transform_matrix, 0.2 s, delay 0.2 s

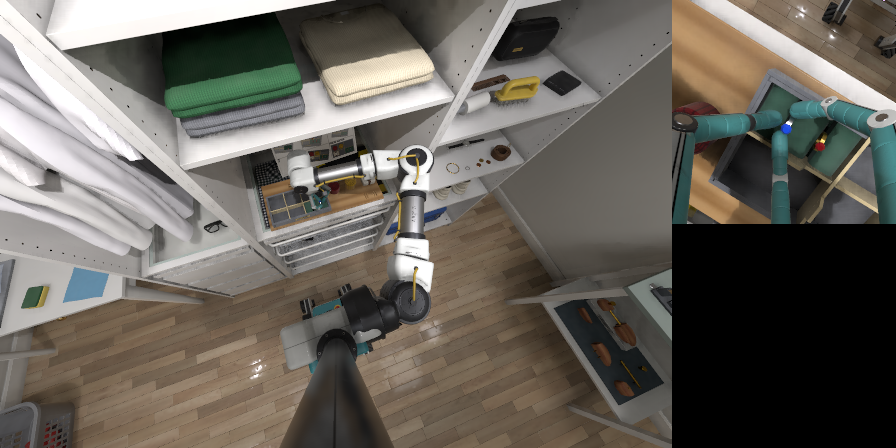R 526 -118 125, -3 -19 -98, 1 98 -19, 14, tips 0 -9 196, 15 4 198, -15 4 198. Base. Camera 41 -26 1028, 37 -12 -92, -33 -95 0
matrix: -1.000 0.010 -0.029 0.526 0.015 0.982 -0.189 -0.118 0.027 -0.189 -0.982 0.125; gripper: 0.014; thumb: 0.000 -0.009 0.196; index: 0.015 0.004 0.198; middle: -0.015 0.004 0.198
base: 0.000 0.000 0.000

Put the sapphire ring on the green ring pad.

matrix: -0.998 -0.005 -0.069 0.527 0.013 0.966 -0.258 -0.117 0.068 -0.258 -0.964 0.114; gripper: 0.000; index: 0.004 0.002 0.194; middle: -0.003 0.002 0.194
